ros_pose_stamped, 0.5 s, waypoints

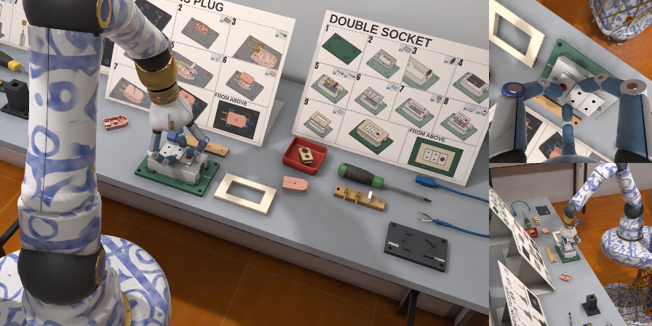R 417 185 53, 11 -22 -97, -44 86 -25, 35, tips 0 -20 129, 26 9 131, -26 9 132. Base. Camera -63 -413 798, 53 47 -70, 72 -69 9
pose: {position: {x: 0.4167, y: 0.1849, z: 0.0528}, orientation: {x: -0.232, y: 0.965, z: -0.120, w: 0.030}}
gripper: {position: 0.0345}
thumb: {thumb_x: 0.0000, thumb_y: -0.0205, thumb_z: 0.1286}
index: {index_x: 0.0258, index_y: 0.0092, index_z: 0.1311}
middle: {middle_x: -0.0264, middle_y: 0.0091, middle_z: 0.1317}
base: {forward: 0.0000, left: 0.0000, turn_left: 0.000}

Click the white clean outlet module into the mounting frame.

pose: {position: {x: 0.4168, y: 0.1844, z: 0.0482}, orientation: {x: -0.232, y: 0.965, z: -0.120, w: 0.030}}
gripper: {position: 0.0198}
thumb: {thumb_x: 0.0000, thumb_y: -0.0199, thumb_z: 0.1279}
index: {index_x: 0.0122, index_y: 0.0073, index_z: 0.1245}
middle: {middle_x: -0.0127, middle_y: 0.0070, middle_z: 0.1251}
